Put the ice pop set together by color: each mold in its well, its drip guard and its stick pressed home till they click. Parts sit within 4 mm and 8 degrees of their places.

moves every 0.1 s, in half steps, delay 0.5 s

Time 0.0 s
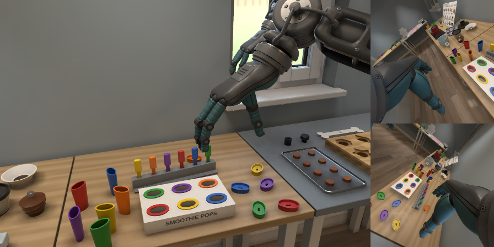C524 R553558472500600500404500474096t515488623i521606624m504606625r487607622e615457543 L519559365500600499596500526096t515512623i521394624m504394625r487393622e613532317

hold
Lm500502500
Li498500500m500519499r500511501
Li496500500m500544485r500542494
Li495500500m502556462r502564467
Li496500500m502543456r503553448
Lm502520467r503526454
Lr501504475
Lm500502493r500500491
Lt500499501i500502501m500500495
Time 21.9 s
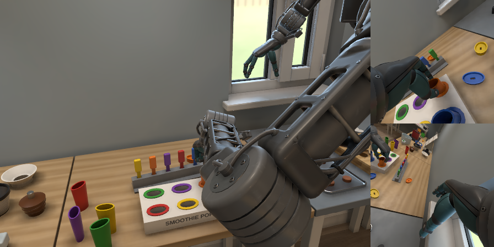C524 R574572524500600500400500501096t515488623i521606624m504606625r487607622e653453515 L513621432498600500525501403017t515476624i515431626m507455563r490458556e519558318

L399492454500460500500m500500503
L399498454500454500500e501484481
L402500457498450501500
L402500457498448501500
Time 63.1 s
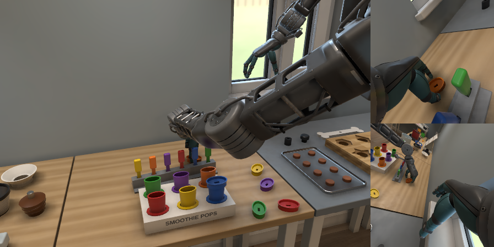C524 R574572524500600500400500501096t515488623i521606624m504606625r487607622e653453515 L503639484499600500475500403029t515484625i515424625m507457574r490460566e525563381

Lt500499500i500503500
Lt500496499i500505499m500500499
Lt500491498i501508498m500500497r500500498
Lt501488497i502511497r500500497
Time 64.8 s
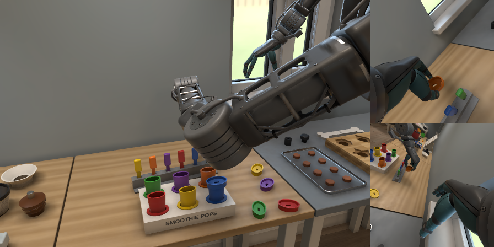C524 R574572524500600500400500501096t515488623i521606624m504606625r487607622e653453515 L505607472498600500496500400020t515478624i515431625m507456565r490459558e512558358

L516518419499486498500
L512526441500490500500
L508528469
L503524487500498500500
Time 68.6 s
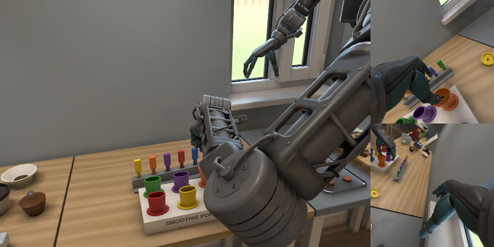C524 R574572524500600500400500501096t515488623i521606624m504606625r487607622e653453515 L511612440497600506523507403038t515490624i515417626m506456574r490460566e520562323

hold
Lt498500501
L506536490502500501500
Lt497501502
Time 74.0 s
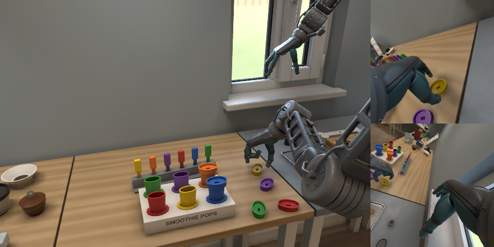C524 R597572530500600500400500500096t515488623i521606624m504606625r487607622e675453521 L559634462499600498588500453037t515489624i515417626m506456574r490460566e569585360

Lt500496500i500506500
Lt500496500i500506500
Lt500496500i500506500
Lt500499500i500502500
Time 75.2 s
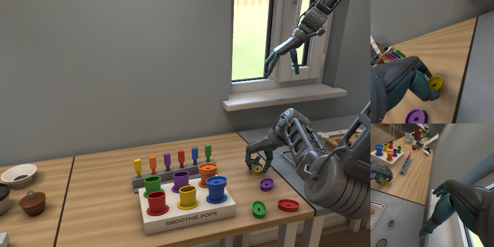C524 R597572530500600500400500500096t515488623i521606624m504606625r487607622e675453521 L559638462499600499588500453020t515479624i515431625m506456572r490460564e570585360

L428444438500530500500e444458419
L415480425500532500500m500500497r500499497e453450397
L409498418500534500500e459440391
L409500418499534498500m500500497r500499498e467432395
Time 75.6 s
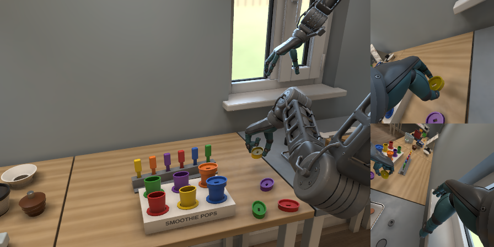C524 R597572530500600500400500500096t515488623i521606624m504606625r487607622e675453521 L554614458499600499580501440020t515478624i516431625m506456568r490460560e561581355

L407500421499534498500e473428404
L407502421500532500500e480426414
L407502419500530500500m500499499r500499499
L409500418500530500500
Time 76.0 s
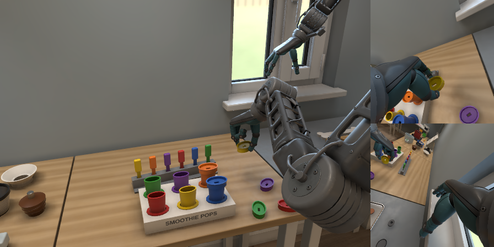C524 R597572530500600499400500500096t515488623i521606624m504606625r487607622e675453521 L538609444498600499565501424020t515478624i516431625m507456565r490459558e551570335

L415500425500526500500
L423502433500520500500
L438508446500516500500
L454514458500512500500
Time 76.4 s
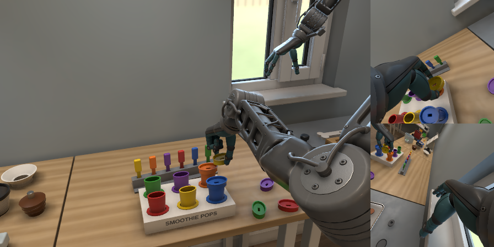C524 R597572530500600500400500500096t515488623i521606624m504606625r487607622e675453521 L515609424498600499542500409020t515478624i516431625m507456563r490458556e546555316

L473520474
L487518489500504500500
L495512497
hold
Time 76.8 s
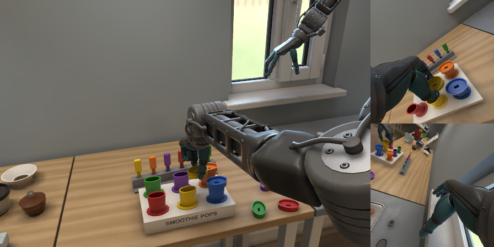C524 R597572530500600500400500500096t515488623i521606624m504606625r487607622e675453521 L501610412498600499529500404020t515478624i516431625m507455563r490458556e545545309

hold
hold
hold
L501506502498496501500
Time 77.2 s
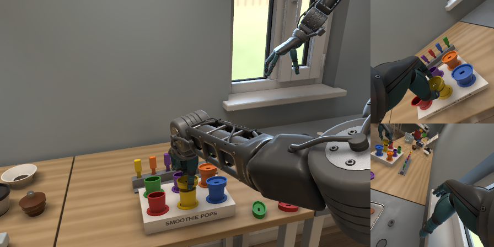C524 R597572530500600500400500500096t515488623i521606624m504606625r487607622e675453521 L497613408498600499526500403020t515478624i516431625m507455563r490458556e545545308

L501510502499492502500
L502514501499494502500
L501514498
L499514498
L498514501
hold
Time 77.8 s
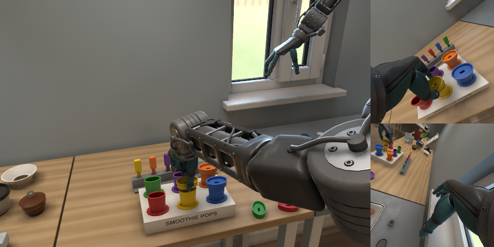C524 R597572530500600500400500500096t515488623i521606624m504606625r487607622e675453521 L497614408498600499528499404020t515478624i516431625m507455563r490458556e545546309

L500502500
hold
hold
Lt502489498r500499500
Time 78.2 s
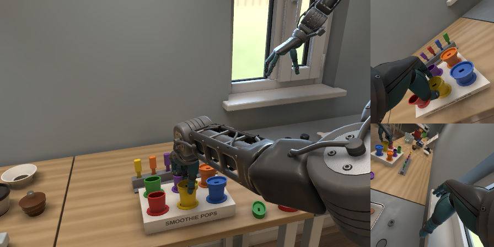C524 R597572530500600500400500500096t515488623i521606624m504606625r487607622e675453521 L497617408497600498530499404020t515478624i516431625m507455563r490458556e546547309

hold
hold
L499502498
hold
hold
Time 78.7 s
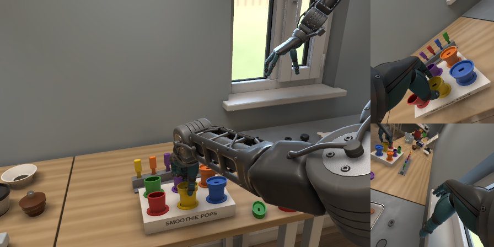C524 R597572530500600500400500500096t515488623i521606624m504606625r487607622e675453521 L497618408497600498530499404020t515478624i516431625m507455563r490457556e546547309

hold
Lt500495499i500505499
Lt499500500i500501500
Lt500502500i500498500
Lt500504500i500496500
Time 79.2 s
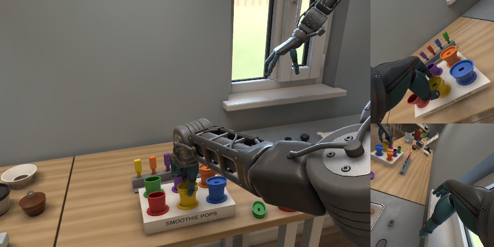C524 R597572530500600500400500500096t515488623i521606624m504606625r487607622e675453521 L496618408497600498529499404020t516478624i516431625m507455563r490457556e546547309

Lt500510500i500488500m500501503r500501502
Lt500510500i500487500m500501506r500502506
Lt500507500i500491500m500500507r500503507
Lm500500506r500502507
Lm500500506r500501505
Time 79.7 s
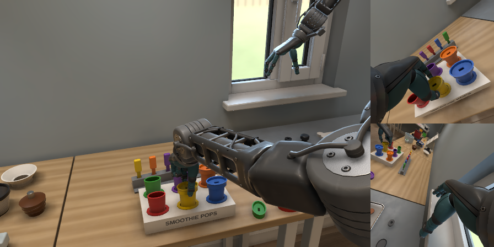C524 R597572530500600500400500500096t515488623i521606624m504606625r487607622e675453521 L497618408497600498530499404024t516481624i516429625m507455563r490457556e546547309

hold
Lt500499500
hold
L500498500
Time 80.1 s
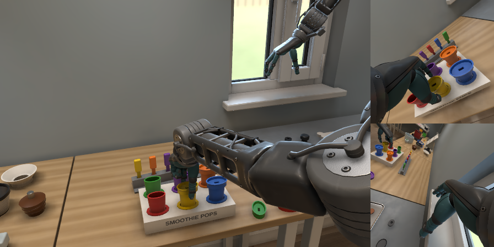C524 R597572530500600500400500500096t515488623i521606624m504606625r487607622e675453521 L497618408497600498530499404038t515490624i515417625m507456570r490460563e546547309

L500494500
L500484500
L500472500
L496470509502500499500
L492476527506502500500
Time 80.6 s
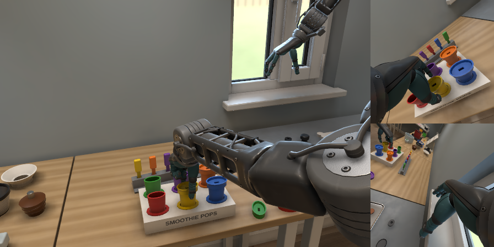C524 R597572530500600500400500500096t515488623i521606624m504606625r487607622e675453521 L497618408497600498529499404037t516489624i515417625m506456574r490460566e546547309

L491488537510502499500
L491498535510502499500
L494508524506502500500
L497520511
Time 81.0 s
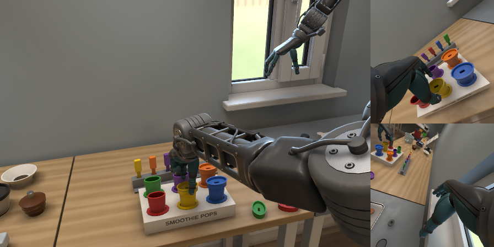C524 R597572530500600500400500500096t515488623i521606624m504606625r487607622e675453521 L496613408497600499530500404037t515489624i515417625m506456574r490460566e545546309

L501528502502500501500
L505532495
L508530492502500499500
L512532489t500502500
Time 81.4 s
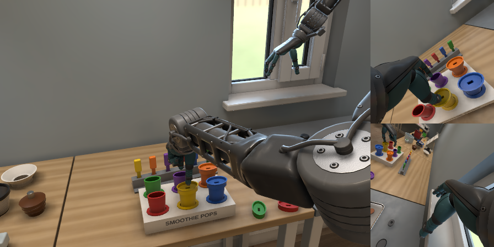C524 R597572530500600500400500500096t515488623i521606624m504606625r487607622e675453521 L494612416497600505528506404037t515489624i515417625m506456574r490460566e544548313

L513536488499502498500t500503501
Lt499505501
Lt500507501
Lt500509501
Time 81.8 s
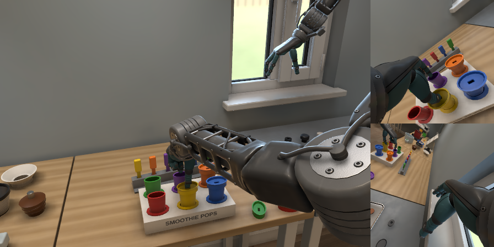C524 R596572530500600500400500500096t515488623i521606624m504606625r487607622e675453521 L494616416496600507528508404035t515486624i515417625m506456574r490460566e545550313

L511532493t500510501
Lt500510502
L509522496t500511502
L504500501500500500500t499511502
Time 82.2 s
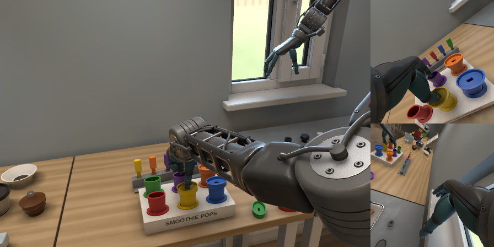C524 R596572530500600500400500500096t515488623i521606624m504606625r487607622e675453521 L495616416497600506527507404032t515484623i515417625m506456574r490460566e545550313

L505480503t500512501
L517462502t500510500
L545458499502504501500t501502499e505474472
L586474496500510500500t500495499
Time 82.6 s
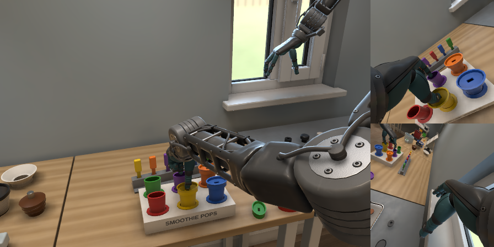C524 R596572530500600500400500500096t515488623i521606624m504606625r487607622e675453521 L495616416497600505527506404034t515485624i515417625m506456574r490460566e544550313

L616490495498514499500t500493499
L629498496498516499500
L627500496498518499500t500497500
L627500496498518499500
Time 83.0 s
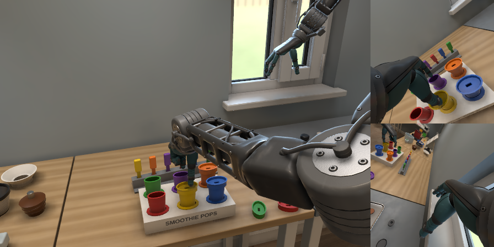C524 R596572530500600500400500500096t515488623i521606624m504606625r487607622e675453521 L499610416496600505526506404045t515497625i515417625m506456574r490460566e544547310

L627500496498520499500
L627500496498520499500
L623506497496520499500
L619520496496520499500
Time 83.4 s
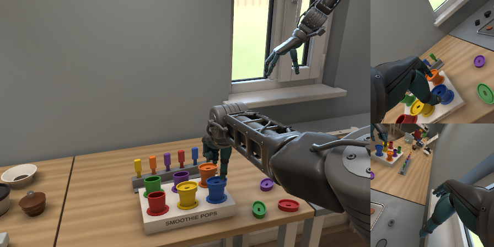C524 R597572530500600500400500500096t515488623i521606624m504606625r487607622e675453521 L526609415497600504515504401038t515490624i515417625m506456574r490460566e549545303

L601544499498518499500
L570576498498516501500
L539590498498512501500
L516582500500508500500
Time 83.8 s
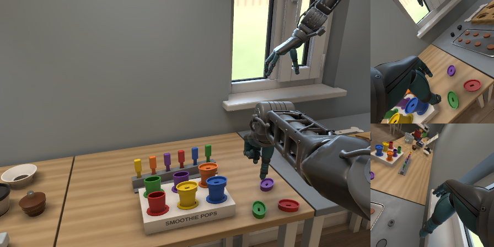C524 R597572530500600500400500500096t515488623i521606624m504606625r487607622e675453521 L553609414498600502500502400038t515489624i515417625m506456574r490460566e553546300

L506562500500506500500
L502544499
L500526500500502500500
L500512500
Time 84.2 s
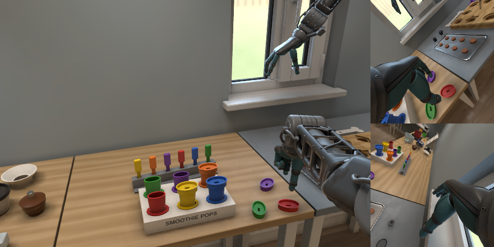C524 R597572530500600500400500500096t515488623i521606624m504606625r487607622e675453521 L570623414498600500489500401038t515489624i515417625m506456574r490460566e558554302

hold
hold
hold
hold
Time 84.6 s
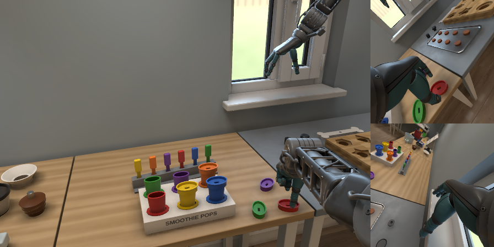C524 R597572530500600500400500500096t515488623i521606624m504606625r487607622e675453521 L570634414498600500485500401038t515489624i515417625m506456574r490460566e559558304

hold
L500512500t500496500i499505500
L500524500498500499500
L500528500i500505500
L500522500t500496500i500505500
L500516500i500505500
L500508500t500496500i500505500
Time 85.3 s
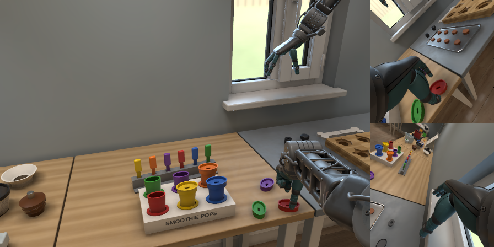C524 R597572530500600500400500500096t515488623i521606624m504606625r487607622e675453521 L570634414498600500485500401038t515489624i515417625m506456574r490460566e559558305

L498504501t500496500i500505500
Lt500496500i500505500
L500500500t500496500i500505500
Lt500495500i500505500
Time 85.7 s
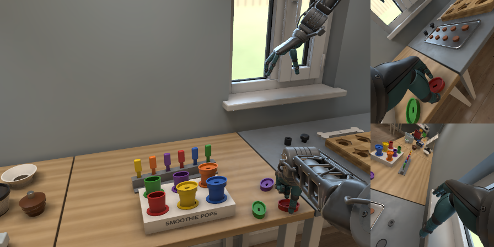C524 R597572530500600500400500500096t515488623i521606624m504606625r487607622e675453521 L571640413499600499485499401029t515484624i515424625m506456574r490460566e560560306

Lt501497499i501503499
L500496500t501493498i501507498m500500498r500500498
L500472500t501489498i502511497m500500497r500500497e490486494
L498444501
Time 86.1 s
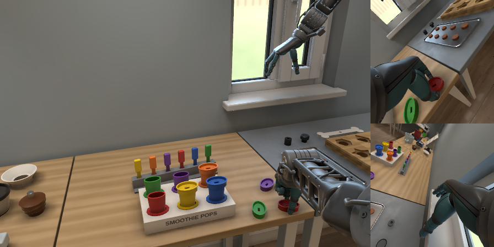C524 R597572530500600500400500500096t515488623i521606624m504606625r487607622e675453521 L570640414498600499485499401022t515480625i515430626m507456574r490460566e560561306

L492412500500496500500m500500497r500500497
L483392498500492500500t500489498i501511498m500500497r500500497
L461392494500490500500m500500497
L434408492500488500500m500500497r500500497
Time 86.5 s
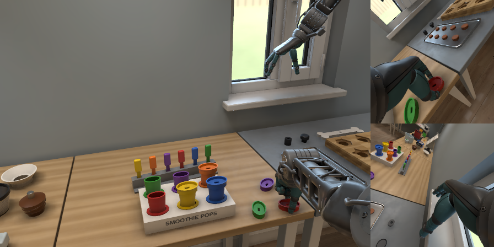C524 R597572530500600500400500500096t515488623i521606624m504606625r487607622e675453521 L571638414498600499485499401021t515479624i515431625m507456572r490460564e559559306

L409444491500488500500
L389480487500488500500t501490498m500500497r500499497
L379498486500486500500
L375500487500484500500m500500497
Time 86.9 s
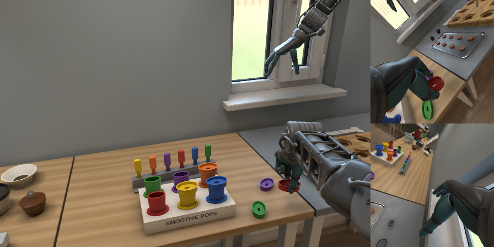C524 R597572530500600500400500500096t515488623i521606624m504606625r487607622e675453521 L566617413498600499490499400020t515478624i515431625m507456569r490460561e556551301

L377500486500484500500m500499498r500499499
L377502486501486502500
L379502486501486502500
L379500486501486502500m500499499r500499499
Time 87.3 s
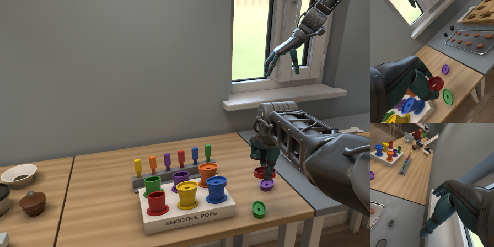C524 R597572530500600500400500500096t515488623i521606624m504606625r487607622e675453521 L543609410498600499500499400020t515478624i515431625m507456565r490459557e552542299

L378500484500486500500
L379500486500488500500
L387500488501490502500e474506536
L400504489499490502500
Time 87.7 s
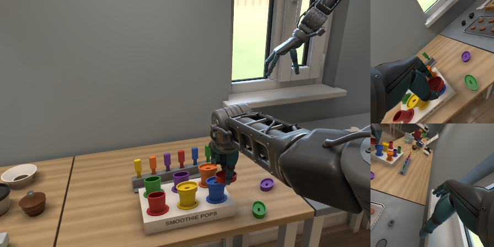C524 R597572530500600500400500500096t515488623i521606624m504606625r487607622e675453521 L516609407498600499511499401020t515478624i515431625m507455563r490458557e549541302

L418508488498492501500
L440514493500496500500
L462516495501498502500
L481518497
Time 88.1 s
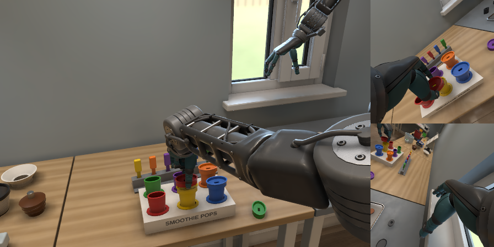C524 R597572530500600500400500500096t515488623i521606624m504606625r487607622e675453521 L491609404499600500520500402021t515478624i515431625m507454563r490457556e544543308

L493512498
hold
hold
L502500499500498500500
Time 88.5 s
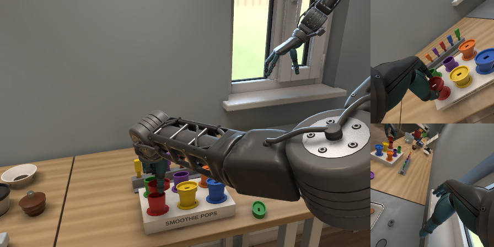C524 R597572530500600500400500500096t515488623i521606624m504606625r487607622e675453521 L477612403499600499524500403021t515478624i515431625m507454563r490457556e540546315

hold
hold
hold
L501506502502502499500
L501510502
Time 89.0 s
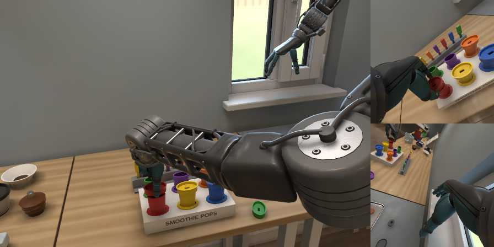C524 R597572530500600500400500500096t515488623i521606624m504606625r487607622e675453521 L476613402498600499524500403021t515479624i515431625m507454563r490457556e540546316

L500512500
L500512500
L500514500
L500514500
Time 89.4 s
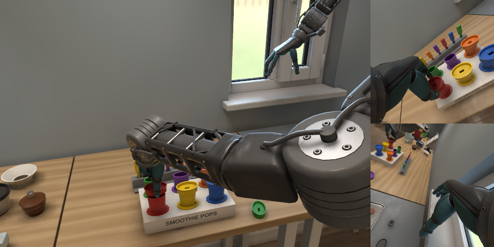C524 R597572530500600500400500500096t515488623i521606624m504606625r487607622e675453521 L476614402498600500524500403021t515479624i515431625m507454563r490457556e541546316

hold
L500502500
L500502500
hold
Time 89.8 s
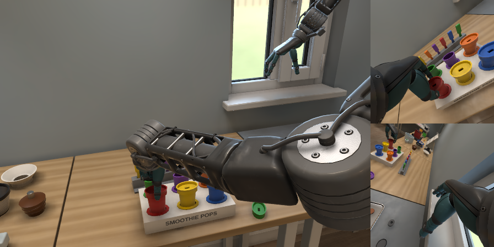C524 R597572530500600500400500500096t515488623i521606624m504606625r487607622e675453521 L476617403498600500524500403021t515478624i515431625m507454563r490457556e541548316

Lt501492499i501508498
Lt500497500i500503500
Lt500501500i500499500
Lt500503500i500497500
Lt500505500i500495500
Lt500512500i500486500m500501505r500502504
Lt500508500i500489500m500501506r500503506
Lr500503507
Lm500500506r500501506
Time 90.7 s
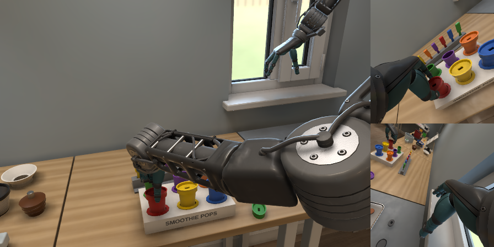C524 R597572530500600500400500500096t515488623i521606624m504606625r487607622e675453521 L476618403498600500524500403023t515480624i515430626m507454563r490457556e541548317

Lm500501505r500500504
Lm500501505r500499503
hold
L500498500
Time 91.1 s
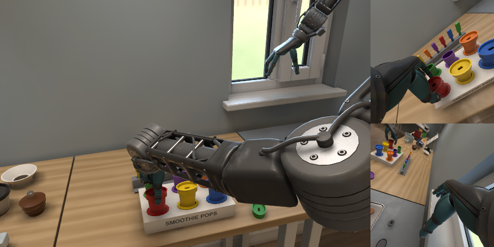C524 R597572530500600500400500500096t515488623i521606624m504606625r487607622e675453521 L476618403498600500524500403038t515489624i515418625m507456567r490460560e541548317

L500496500
L500490500
L500478500
L499470502
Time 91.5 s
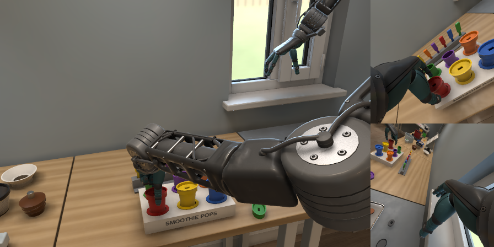C524 R597572530500600500400500500096t515488623i521606624m504606625r487607622e675453521 L476618403498600500524500403038t515489624i515417625m507457573r490460565e541548317

L494472516504498501500
L492482531507498502500
L491494537507498502500
L490502534507498502500
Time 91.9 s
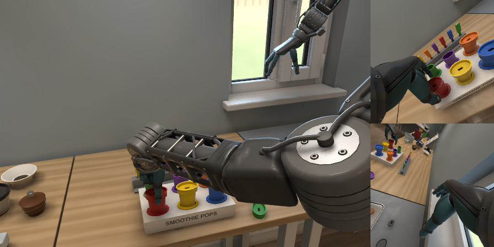C524 R597572530500600500400500500096t515488623i521606624m504606625r487607622e675453521 L476616403499600500524500403038t515489624i515417625m507457574r490460566e541547316

L495514520504498501500
L499524504
L503530497
L507532494502500499500
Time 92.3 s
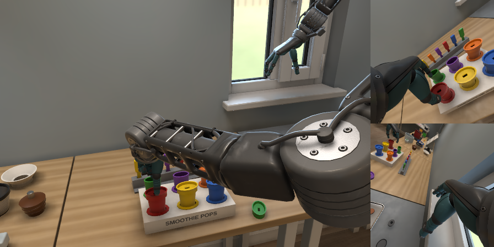C524 R597572530500600500400500500096t515488623i521606624m504606625r487607622e675453521 L475611407497600503525504403038t515489624i515417625m507457574r490460566e540548318

L511534493502502499500
L514542490
L516542492t499499501
hold
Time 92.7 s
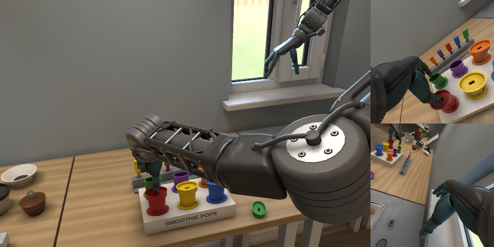C524 R597572530500600500400500500096t515488623i521606624m504606625r487607622e675453521 L474615411497600506526506404038t515489624i515417625m507457574r490460566e540550321

Lt498500501
hold
L514536496t497501501
L508516500t497502502e501500498
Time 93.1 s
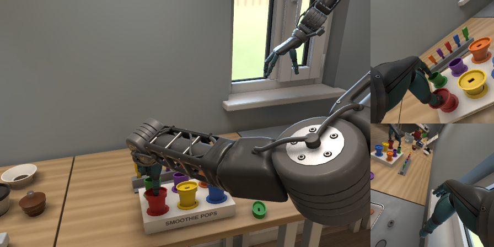C524 R596572530500600500400500500096t515488623i521606624m504606625r487607622e675453522 L473615410497600506526507404037t517489623i515417625m507457574r490460566e540550321

L505494503502500501500
L513472503502496501500
L530456503504490501500
L570466498502480501500t501500499
